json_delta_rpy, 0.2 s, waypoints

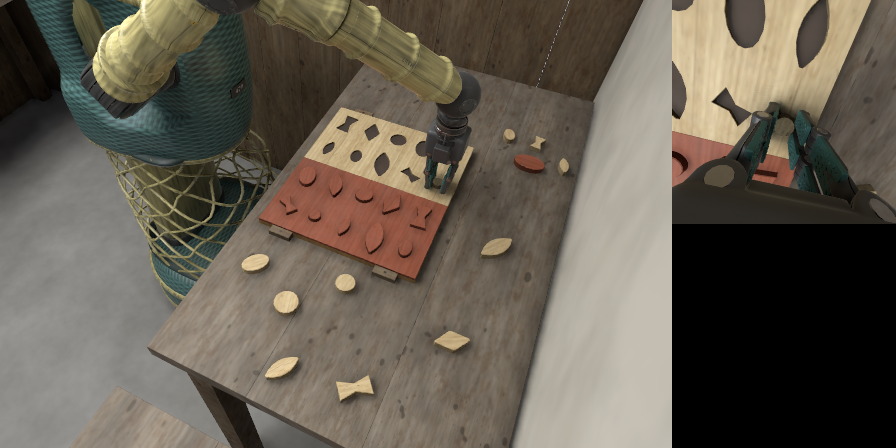R 748 -12 37, 0 1 -100, 100 4 1, 23. Base. Camera 906 -813 852, -29 55 -78, 88 47 0

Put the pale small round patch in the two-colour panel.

{"arm": {"position": {"x": -0.1, "y": 0.3, "z": -0.7}, "rotation": {"roll": 0.0, "pitch": 0.0, "yaw": -0.8}, "grip": 0.01}, "base": {"forward": 0.2, "left": 0.0, "turn_left": 0.0}}
